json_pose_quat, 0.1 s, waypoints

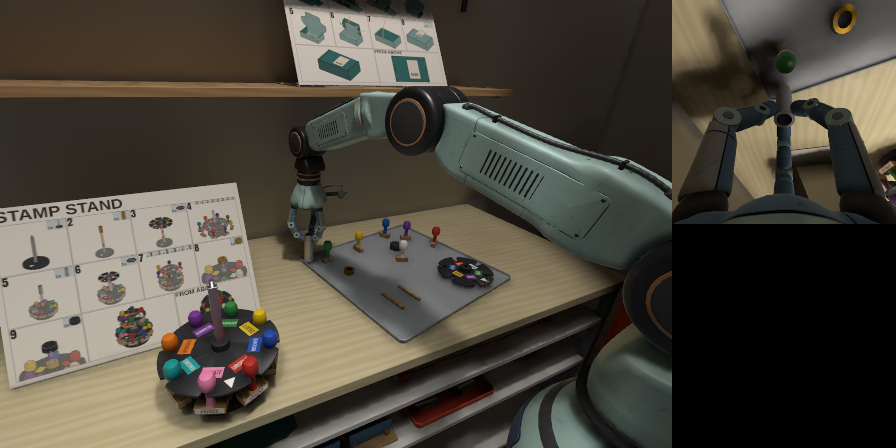R 683 -27 89, 0 0 -100, -58 81 0, 18, tips 0 -16 146, 14 9 146, -16 9 146. Base. Camera 21 451 493, 69 -60 -41, -65 -76 3
{"arm": {"position": [0.683, -0.027, 0.089], "rotation": [0.000, 0.306, -0.952, -0.001], "gripper": 0.018, "thumb": [0.000, -0.016, 0.146], "index": [0.014, 0.009, 0.146], "middle": [-0.016, 0.009, 0.146]}, "base": [0.000, 0.000, 0.000]}

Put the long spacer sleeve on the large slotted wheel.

{"arm": {"position": [0.665, -0.002, 0.109], "rotation": [0.001, 0.306, -0.952, -0.005], "gripper": 0.004, "thumb": [0.000, -0.004, 0.140], "index": [0.001, 0.000, 0.138], "middle": [0.000, 0.000, 0.137]}}
